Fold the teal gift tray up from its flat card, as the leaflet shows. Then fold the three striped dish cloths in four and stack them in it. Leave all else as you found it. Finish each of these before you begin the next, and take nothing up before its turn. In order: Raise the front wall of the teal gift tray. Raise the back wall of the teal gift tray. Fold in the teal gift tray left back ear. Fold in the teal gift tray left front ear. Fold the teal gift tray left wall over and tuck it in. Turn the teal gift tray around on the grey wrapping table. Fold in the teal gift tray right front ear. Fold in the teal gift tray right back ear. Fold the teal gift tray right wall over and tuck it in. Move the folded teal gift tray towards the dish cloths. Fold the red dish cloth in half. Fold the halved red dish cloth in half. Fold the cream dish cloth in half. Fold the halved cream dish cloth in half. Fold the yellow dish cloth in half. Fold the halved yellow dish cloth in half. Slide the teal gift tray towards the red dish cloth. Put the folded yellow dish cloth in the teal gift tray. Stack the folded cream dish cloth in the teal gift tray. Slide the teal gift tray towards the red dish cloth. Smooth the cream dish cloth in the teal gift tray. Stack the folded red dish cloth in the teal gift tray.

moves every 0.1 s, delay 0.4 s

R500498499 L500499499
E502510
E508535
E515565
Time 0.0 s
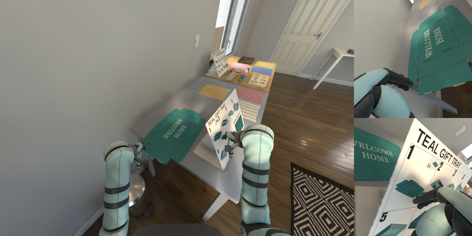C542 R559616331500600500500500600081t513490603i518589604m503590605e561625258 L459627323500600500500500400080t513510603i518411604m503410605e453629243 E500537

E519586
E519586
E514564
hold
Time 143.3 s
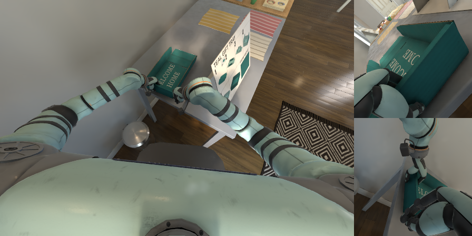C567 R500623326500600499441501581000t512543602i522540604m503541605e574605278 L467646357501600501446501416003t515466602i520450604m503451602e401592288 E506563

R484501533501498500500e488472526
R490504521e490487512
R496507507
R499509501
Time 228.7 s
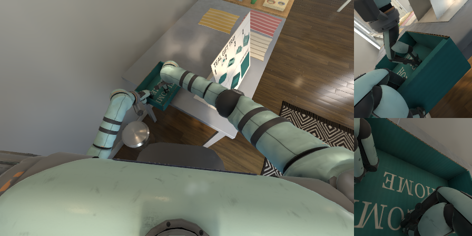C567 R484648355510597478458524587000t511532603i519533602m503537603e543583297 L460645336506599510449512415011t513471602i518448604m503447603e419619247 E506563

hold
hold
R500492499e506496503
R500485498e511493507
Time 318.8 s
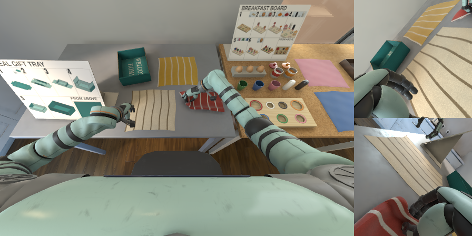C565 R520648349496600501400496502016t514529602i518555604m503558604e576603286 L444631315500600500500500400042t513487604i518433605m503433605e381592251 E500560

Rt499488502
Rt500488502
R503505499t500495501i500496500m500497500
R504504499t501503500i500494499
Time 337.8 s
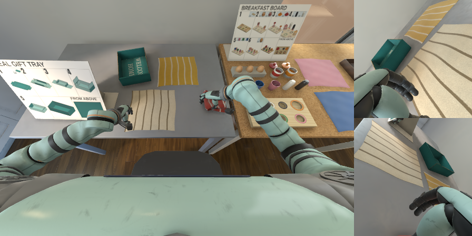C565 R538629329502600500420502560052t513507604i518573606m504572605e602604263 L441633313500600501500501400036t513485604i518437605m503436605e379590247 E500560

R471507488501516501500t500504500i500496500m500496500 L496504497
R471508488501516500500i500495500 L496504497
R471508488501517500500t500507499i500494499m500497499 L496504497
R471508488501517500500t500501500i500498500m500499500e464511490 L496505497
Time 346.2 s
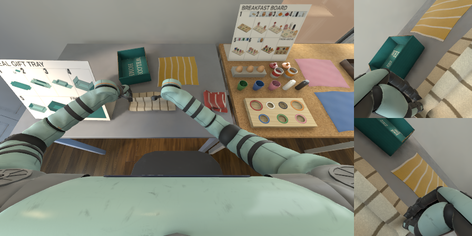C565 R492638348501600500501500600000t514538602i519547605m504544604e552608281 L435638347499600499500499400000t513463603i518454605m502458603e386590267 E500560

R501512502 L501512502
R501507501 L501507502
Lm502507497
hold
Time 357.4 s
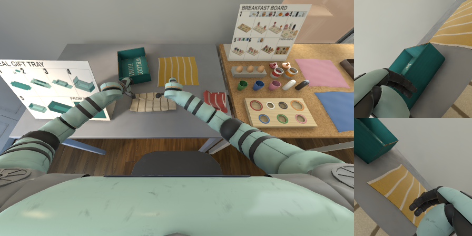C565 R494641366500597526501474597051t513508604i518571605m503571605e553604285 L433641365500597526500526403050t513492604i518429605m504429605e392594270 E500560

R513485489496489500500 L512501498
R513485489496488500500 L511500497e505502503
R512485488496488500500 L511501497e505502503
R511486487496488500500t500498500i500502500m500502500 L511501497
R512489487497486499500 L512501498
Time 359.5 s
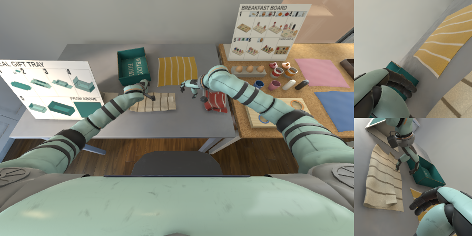C565 R515626343493600505416492554054t512506604i518573605m503573605e598588288 L457643364500597526499526403050t513492604i518429605m504429605e407603275 E500560

R503498495499485499500 L511498499
R503498494500485498500 L511499499
R503499494500485498500 L511499499
R504499495499485499500 L511498499
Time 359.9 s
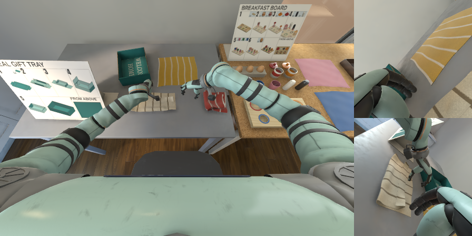C565 R517626342494600503407494536054t512506604i518573605m503573605e599586289 L462643364500597526499526403050t513492604i518429605m504429605e410604276 E500560

R503498495499486499500 L510498499
R502498497500492499500 L506499499
L502499499
hold
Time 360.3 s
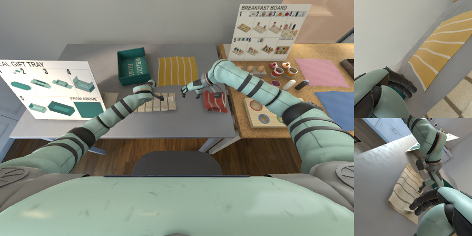C565 R518626340496600501401496514054t512506604i518573605m503573605e598584291 L467643364500597526500526403050t513492604i518429605m504429605e414605277 E500560

R499498499500500500500
hold
R500499499
hold
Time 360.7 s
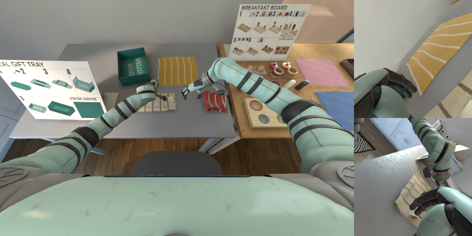C565 R519626339497600500400497500054t512506604i518573605m503573605e598583292 L470643364500597526499526403050t513492604i518429605m504429605e416606278 E500560

L499499499
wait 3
L490494495
L480490491
L477489489e478495492
L476490488e477493491
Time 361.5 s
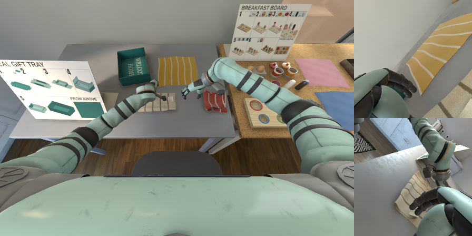C565 R519626339497600500400497500054t512506604i518573605m503573605e598583292 L469643364500597526499526403050t513492604i518429605m504429605e416606278 E500560

L474493488
L472497487
L471498487
L470499486
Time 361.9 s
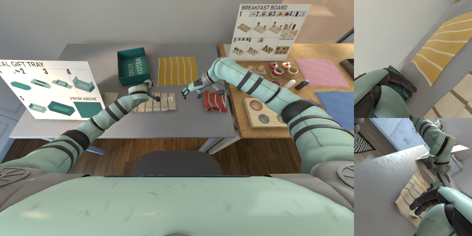C565 R519626338497600500400497500054t512506604i518573605m503573605e598583292 L461640360500597526499526403050t513492604i518429605m504429605e409604274 E500560

L470499486
L472499487
L479502491e484490491
L486504496
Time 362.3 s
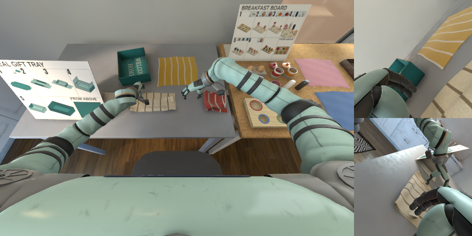C565 R519626339497600500400497500054t512506604i518573605m503573605e598583292 L449639355500596526499526404050t513492604i518429605m504429605e398602267 E500560

L490505497
L492505497
L495502498
L498499499
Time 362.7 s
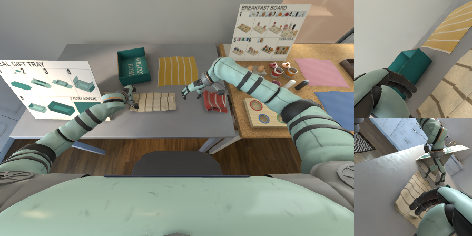C565 R519626339497600500400497500054t512506604i518573605m503573605e598583292 L438640351500596526499526404050t513492604i518429605m504429605e390597261 E500560

hold
hold
hold
hold
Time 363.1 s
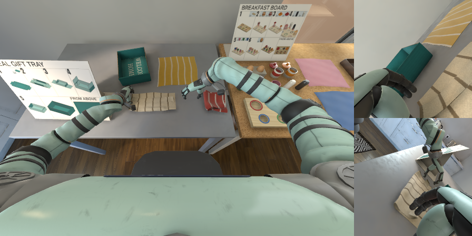C565 R519626339497600500400497500054t512506604i518573605m503573605e598583292 L435642350500597526499526403050t513492604i518429605m504429605e388596259 E500560

hold
L501498499
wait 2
L499502501
L497505503
L496506503
L496505503
L498503505
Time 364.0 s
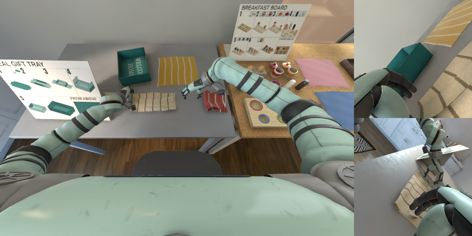C565 R519626339497600500400497500054t512506604i518573605m503573605e598583292 L435642350500597526500526403050t513492604i518429605m504429605e388596259 E500560

L500500507
L501499507
L501499507
L501498507
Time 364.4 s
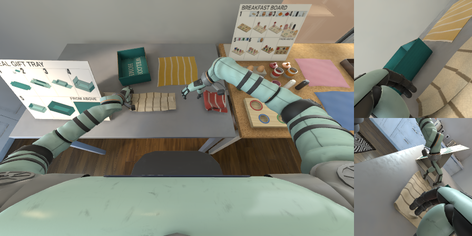C565 R519626339497600500400497500054t512506604i518573605m503573605e598583292 L433645353500597526499526403050t513492604i518429605m504429605e388597260 E500560

L501498507
L502498505
L504497503
L506497503
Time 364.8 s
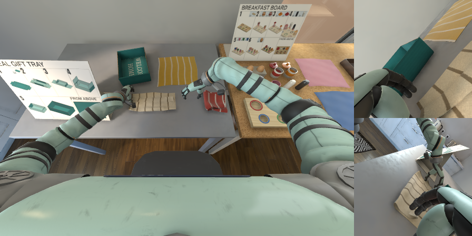C565 R519626339497600500400497500054t512506604i518573605m503573605e598583292 L433645356500597526500526403050t513492604i518429605m504429605e389597262 E500560

L507497503
L508497502
L509498501
L510498500
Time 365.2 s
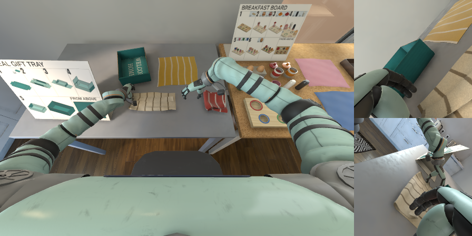C565 R519626339497600500400497500054t512506604i518573605m503573605e598583292 L434645358500597526499526403050t513492604i518429605m504429605e391597264 E500560

L510497500
L510497500
L509498500
L506498500
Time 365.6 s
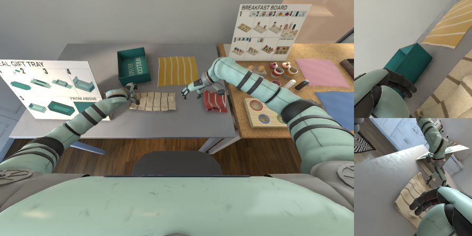C565 R519626339497600500400497500054t512506604i518573605m503573605e598583292 L438645359500597526500526403050t513492604i518429605m504429605e393598266 E500560

hold
hold
hold
hold
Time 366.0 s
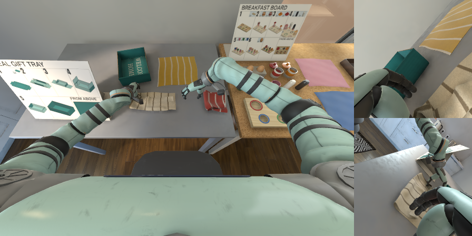C565 R519626339497600500400497500054t512506604i518573605m503573605e598583292 L442644360500597526500526403050t513492604i518429605m504429605e396600267 E500560

L501498499499503500500t500497500i500503500m500503500
L502498498497507500500t500495500m500501500
L502498498497508500500t501484498i500509499m500505499
L502497499497508500500t500498500i500501500m500501500
L502497499496508500500t500503500m500501500
L503497499496508501500e493484511
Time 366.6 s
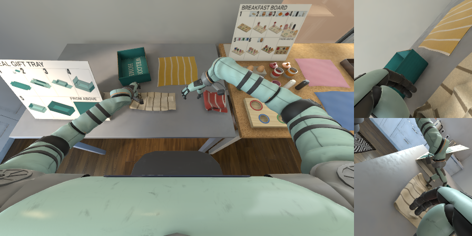C565 R519626339497600500400497500054t512506604i518573605m503573605e598583292 L442644360500597525498525403050t513492604i518429605m504430605e396599268 E500560

L502497499497508501500i500499500
L502497499497508500500
L503497498497509500500
L502497498497508500500
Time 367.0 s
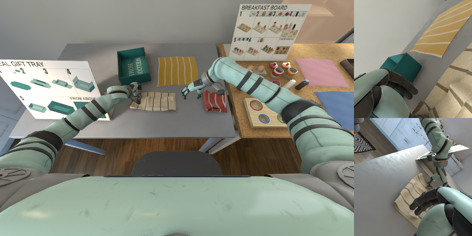C565 R519626339497600500400497500054t512506604i518573605m503573605e598583292 L443644359503598520485520403040t513485604i518433605m504432605e392594271 E500560

L501497499498504500500
hold
hold
hold
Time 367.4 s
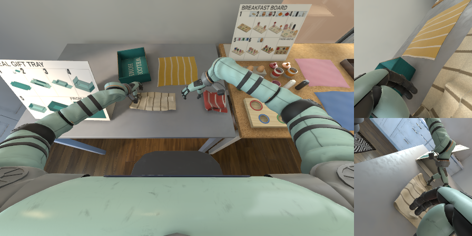C565 R519626338497600500400497500054t512506604i518573605m503573605e598583292 L444644359504599515473516405044t513489604i518432605m504432605e390588274 E500560

L501497499497500500500t500498500i500501500
L502496499495501501500t500491500i500505500m500503500
L502496498496501501500t500498500i500502500m500502500
L501495498t500495500i500505500m500507500
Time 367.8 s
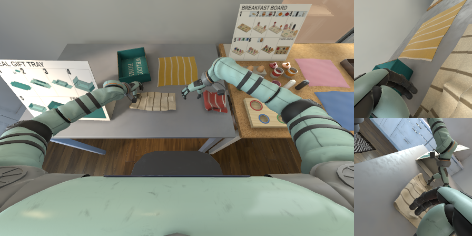C565 R519626338497600500400497500054t512506604i518573605m503573605e598583292 L445644359504599513469514406044t513489604i518432605m504432605e389586275 E500560

L501496497t500496500i500505500m500505500
L500497496t500494500i500507500m500507500
L499498496t500491500
L499499496t500495500i500507500m500507500
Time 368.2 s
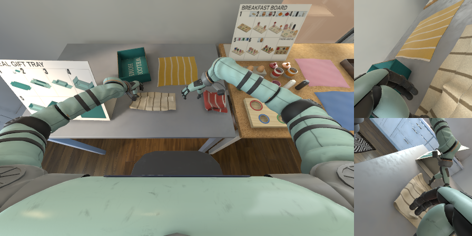C565 R519626338497600500400497500054t512506604i518573605m503573605e598583292 L445643358503600508468509406037t513485604i518435605m504434605e389584278 E500560

L499499496t500494500
L499499496t500497500i500505500m500505500
L500499496t500497500i500505500m500505500
L500498496t500496500i500505500m500505500
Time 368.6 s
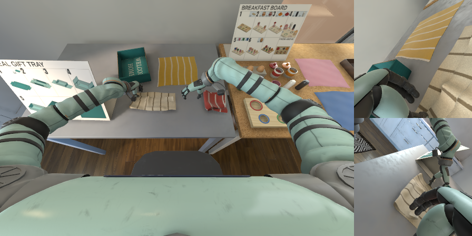C565 R519626338497600500400497500054t512506604i518573605m503573605e598583292 L445642357503600508468509406021t513477604i517443605m504443605e388584277 E500560

L500498496i500506500m500505500
L500499497t500496500i500506500m500505500
Lt500496500i500506500m500505500
Lt500496500i500506500m500505500
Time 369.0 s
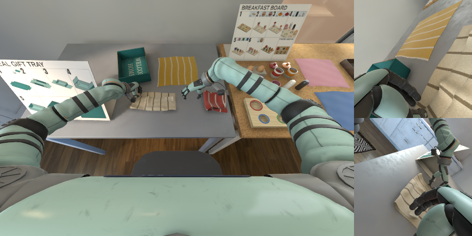C565 R519626338497600500400497500054t512506604i518573605m503573605e598583292 L444642356503600508468509405011t513473604i517449606m504449605e388584276 E500560

Lt499496500m500505500
Lt499495500
Lm500501500
Lt501489496i499506497m500503498
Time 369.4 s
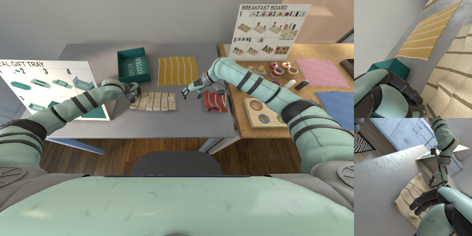C565 R519626339497600500400497500054t512506604i518573605m503573605e598583292 L444642355503600508468509406002t513469604i518455606m504454605e387584275 E500560

Lt501496498i500502499m500501499
Lt501497499
Lt501495499i500502500m500501500
L499498498501499500500
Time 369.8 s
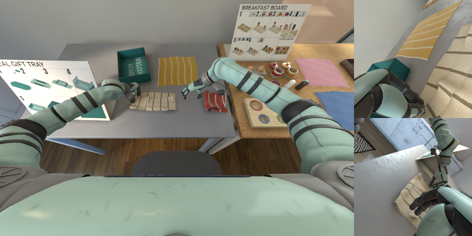C565 R519626338497600500400497500054t512506604i518573605m503573605e598583292 L444642355503600508468509406000t512466605i518458605m504458605e387584275 E500560

L496497496506498499500t501499499i500497500m500497500
L493496493512496497500t501506499i501490501m500491500
L492496491515495496500t501511499i501485501m500489500
L491497492515495497500t501502500i500497500m500497500
L492499495512496497500t500504500i500497499m500496500
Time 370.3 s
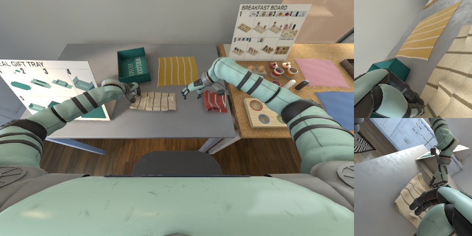C565 R519626338497600500400497500054t512506604i518573605m503573605e598583292 L444642355503600508469509405000t512466605i518459605m504459605e387584275 E500560

L492500497510497498500t500507500i499494499m500492500
L493501499510497498500t500511500i500489499m500488500
L493502499510497498500i500491500
L493502499509497498500
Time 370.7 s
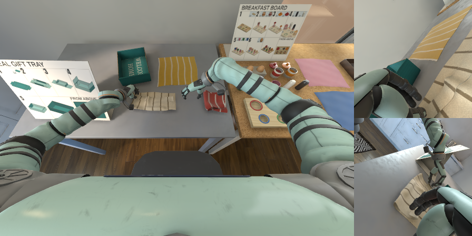C565 R519626339497600500400497500054t512506604i518573605m503573605e598583292 L440641353507595530477531408010t513472604i518449606m504450605e386593261 E500560

L494501499509497498500
L496502499
L499504500502499500500i500499500
L501504502
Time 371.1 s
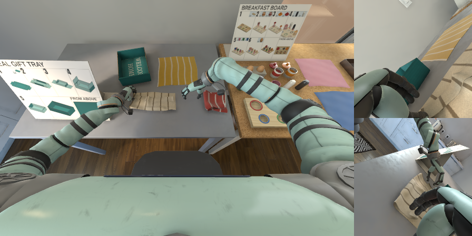C565 R519626339497600500400497500054t512506604i518573605m503573605e598583292 L437642353509590542481543412028t513481604i518440605m504440605e388598254 E500560

L501503502
L500501503
L501499504
L502498505
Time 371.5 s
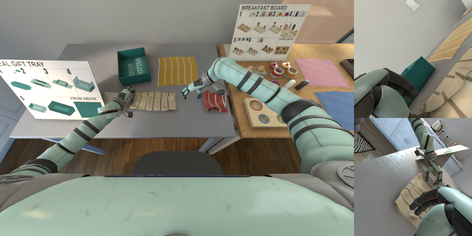C565 R519626339497600500400497500054t512506604i518573605m503573605e598583292 L435644353509587549485550415031t513482604i518439605m504438605e391603249 E500560

L501498505
L501498505
L502498505
L501499505
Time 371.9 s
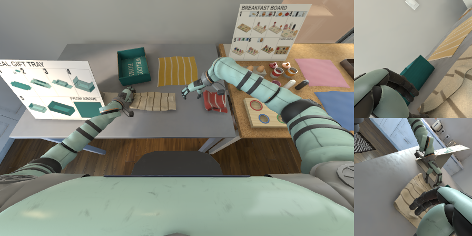C565 R519626339497600500400497500054t512506604i518573605m503573605e598583292 L436645356509587549485550415032t513483604i518438605m504438605e393604251 E500560

L501499504
L501498502
hold
hold
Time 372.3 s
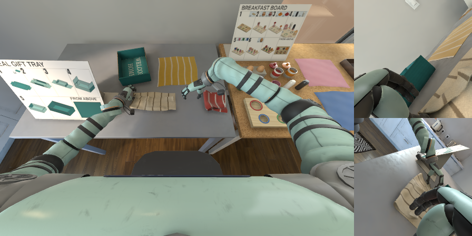C565 R519626339497600500400497500054t512506604i518573605m503573605e598583292 L436645358509587549485550415032t513483604i518438605m504438605e393604253 E500560

L501498498t500498500i500502500m500502500
L501499497t500497500m500501500
L501499496t501486497i499508498m500504499
L501499496t500497500i500504500m500504500
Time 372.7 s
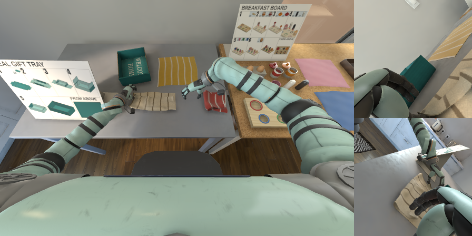C565 R519626339497600500400497500054t512506604i518573605m503573605e598583292 L436645359509587549485550415032t513483604i518438605m504438605e394604254 E500560

L501499497t500498501i500503501
L501499497t499501502i500503501m500506501
L501500496t500498501m500504501
L500500496t500496500i500505500m500505500
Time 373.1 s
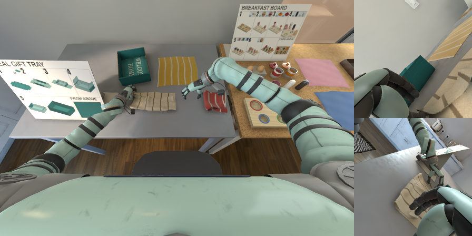C565 R519626339497600500400497500054t512506604i518573605m503573605e598583292 L436645358509587549485550415021t513475603i517443604m504441605e394604253 E500560

L500499497t500495500i500505500m500506500e497497501
L500499497t500495500i500505500m500506500e497497502
Lt500495500i500505500m500505500
L500500498t500495500i500505500m500506500
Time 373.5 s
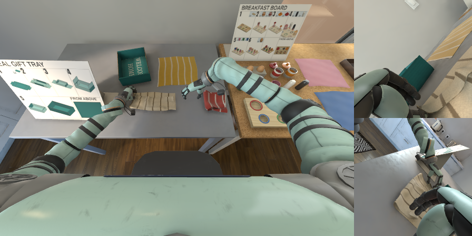C565 R519626339497600500400497500054t512506604i518573605m503573605e598583292 L437646357509587549485550415016t513475605i517446605m504447606e394605252 E500560

L500499498t500495500i500505500m500506500
Lt500495500i500506500m500506500
Lt500494500i500506499m500506499
Lt500494499i500506498
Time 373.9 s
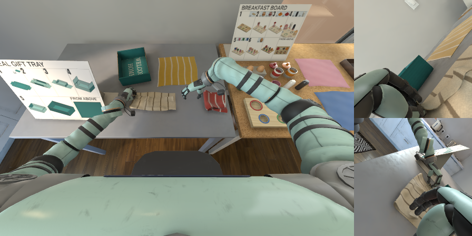C565 R519626339497600500400497500054t512506604i518573605m503573605e598583292 L437646356509587549485550415004t513470605i518452606m504453606e393604252 E500560

Lt500491498i500504499m500502499
Lt502482492i499511495m500505497
Lt503471485i497519491m501509495
Lt505466480i496523487m501511493
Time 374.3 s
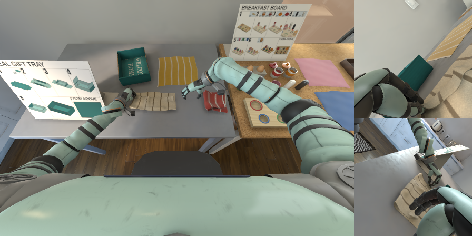C565 R519626339497600500400497500054t512506604i518573605m503573605e598583292 L436646356509587549485550415000t513466606i518457606m504460606e393604252 E500560

Lt504469481
Lm501506496
Lt504472483
L500494500497500501500
L500491501494499501500
